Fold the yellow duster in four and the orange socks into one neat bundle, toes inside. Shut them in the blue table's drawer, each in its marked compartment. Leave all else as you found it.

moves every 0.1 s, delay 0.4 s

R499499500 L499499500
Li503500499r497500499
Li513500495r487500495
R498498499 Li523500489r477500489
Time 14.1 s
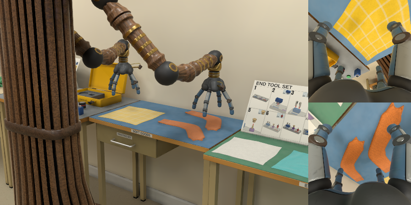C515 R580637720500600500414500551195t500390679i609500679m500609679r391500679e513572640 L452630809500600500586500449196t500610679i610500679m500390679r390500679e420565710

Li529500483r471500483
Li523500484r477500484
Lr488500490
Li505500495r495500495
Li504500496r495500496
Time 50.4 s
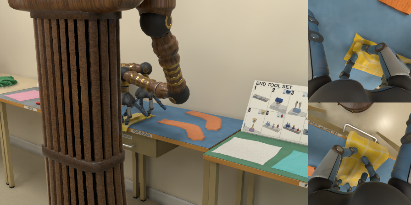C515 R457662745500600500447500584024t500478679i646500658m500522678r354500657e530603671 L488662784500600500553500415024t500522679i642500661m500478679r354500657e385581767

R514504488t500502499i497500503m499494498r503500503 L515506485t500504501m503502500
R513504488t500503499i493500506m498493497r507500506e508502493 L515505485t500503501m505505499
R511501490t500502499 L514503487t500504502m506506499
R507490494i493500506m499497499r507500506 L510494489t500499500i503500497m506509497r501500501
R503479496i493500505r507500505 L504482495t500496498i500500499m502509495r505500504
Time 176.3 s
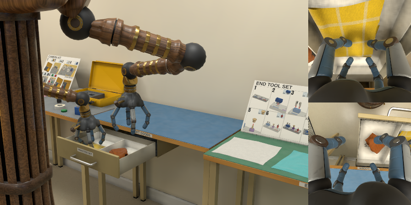C515 R471645671500600500479500598118t500432679i569500679m500569679r432500679e536548595 L411692733513598516402515488071t500545679i545500679m500455679r455500678e305588705

L506502508t500502501i500499500
L507502510e511497505
L507501510
L506501510t500503502i501500501
L506501509
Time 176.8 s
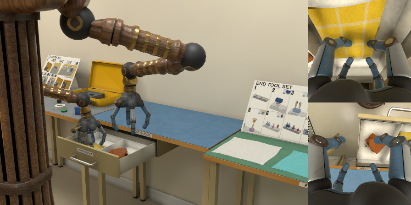C515 R471645671500600500479500598118t500432679i569500679m500569679r432500679e536548595 L412693734512598516402514488069t500543678i545500679m500455679r455500678e307588705

L504496507t500503502
L502491503
L498485498
L493482493t500500499
R498499499 L487486485t500499499
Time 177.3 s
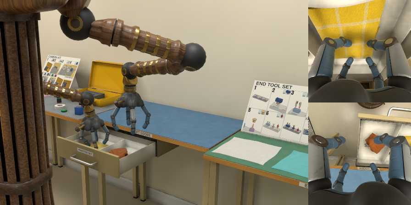C515 R471645671500600500479500598118t500432679i569500679m500569679r432500679e536548595 L416693739512598516402514488070t500544679i545500679m500455679r455500678e312587707

L484491479i499500499e482499498
L483494478
L485495482
L491497489
hold
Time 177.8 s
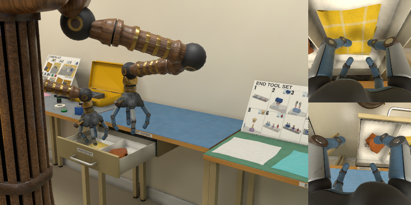C515 R471645671500600500479500598118t500432679i569500679m500569679r432500679e536548595 L414686737513598517402515488072t500546679i546500679m500455679r455500678e306586708

hold
hold
hold
hold
hold
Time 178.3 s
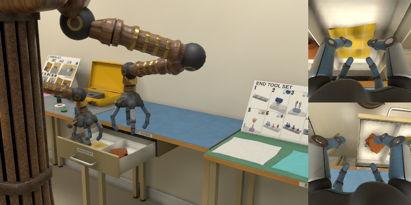C515 R471645671500600500479500598118t500432679i569500679m500569679r432500679e536548595 L408684729513598517402515488071t500545679i544500679m500455679r455500678e299586706

L498499500
hold
hold
hold
L498486495t500494500i496500501m500505500r504500501
L496471490501500499500
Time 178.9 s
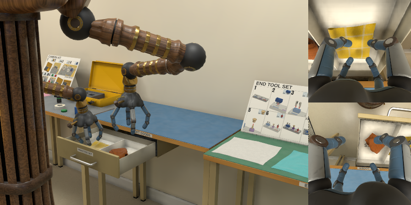C515 R471645671500600500479500598118t500432679i569500679m500569679r432500679e536548595 L408684729513598517402515488071t500545679i544500678m500455679r455500678e299586706

L495460487t500494500i495500500m500505500r505500500
L493455484501500499500t500494500i494500500m500505500r506500500e488486508
L491456477502500499500t500494500i494500500m500505500r506500500
L489463469502500499500t500494500i494500500m500505500r506500500
L486476460502500499500t500494500i494500500m500505500r506500500
L483487454502500499500t500494500i494500500m500505500r506500500
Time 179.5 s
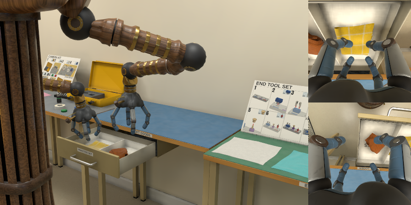C515 R471645671500600500479500598118t500432679i569500679m500569679r432500679e536548595 L407673726514597518402516488061t500540679i541500679m500459679r459500679e295583707

L482495450502500499500t500494500i494500500m500505500r506500500e486507490
L481499450502500499500t500494500i494500500m500505500r506500500
L481499450502500499500t500494500i494500500m500505500r506500500
L482500450502500498500t500494499i494500499m500506499r506500499
L484505452502500498500t500494499i493500499m500506499r507500499
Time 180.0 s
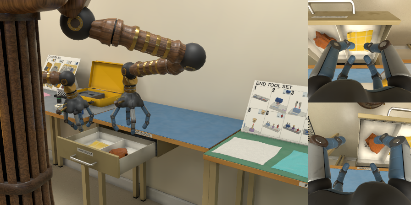C515 R471645671500600500479500598118t500432679i569500679m500569679r432500679e536548595 L400657708517596522403519489044t500530679i532500679m500466679r468500679e285582705

L487512457502500499500t500494500i494500500m500505500r506500500
L494522471i495500500m500504500r505500500
L502532486t500495500i495500500m500504500r505500500
L506537497t500495500i494500500m500505500r506500500
L508536503t500495500i494500500m500505500r506500500
